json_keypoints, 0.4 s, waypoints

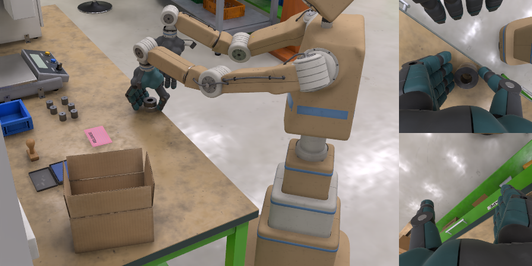R 661 -243 66, 0 0 -100, 0 100 0, 156, tips 0 -96 181, 43 93 184, 14 93 184, -14 93 184, -43 93 184. L 684 -29 31, 3 -18 -98, -98 17 -6, 64, tips 0 47 180, 43 -43 183, 14 -43 183, -14 -43 183, -43 -43 183. Camera 50 1686 1089, 20 -81 -55, -97 -25 2
{"right": {"points": [661.6, -243.3, 186.0, 661.4, -331.7, 66.1, 661.2, -155.3, 65.9], "thumb": [0.0, -95.8, 180.6], "index": [42.7, 92.9, 183.7], "middle": [14.2, 92.9, 183.7], "ring": [-14.2, 92.9, 183.7], "little": [-42.7, 92.9, 183.7]}, "left": {"points": [680.2, -7.6, 149.2, 642.4, -22.1, 28.7, 724.9, -36.3, 33.7], "thumb": [0.0, 46.7, 180.3], "index": [42.7, -43.0, 183.5], "middle": [14.2, -43.0, 183.5], "ring": [-14.2, -43.0, 183.5], "little": [-42.7, -43.0, 183.5]}}

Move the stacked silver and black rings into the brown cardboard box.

{"right": {"points": [661.4, -242.9, 186.0, 661.3, -331.4, 66.2, 661.2, -155.0, 65.8]}, "left": {"points": [679.6, -6.4, 144.6, 647.2, -22.9, 25.7, 711.5, -34.1, 27.6], "thumb": [0.0, 31.0, 177.5], "index": [42.7, -35.3, 182.5], "middle": [14.2, -35.3, 182.5], "ring": [-14.2, -35.3, 182.5], "little": [-42.7, -35.3, 182.5]}}
